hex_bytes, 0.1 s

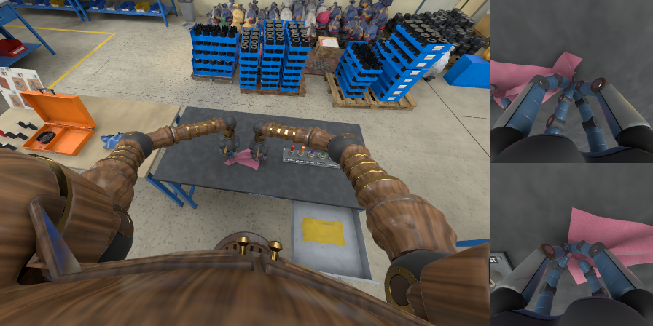R 98 924 580, 6 100 -4, -55 6 83, 28, tips 0 -11 181, 13 -1 179, -2 36 178, -18 0 180. L -98 891 596, -6 100 2, -83 -4 -55, 0, tips 0 12 177, 20 2 179, 2 -3 181, -10 2 181. Base. Camera 1744, 0 86 50, 100 0 0

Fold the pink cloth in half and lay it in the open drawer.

800800800800800800DF58007E27FA800800800800800800800800800800800800800800800FFF800800800800800800800800800800800800800800800
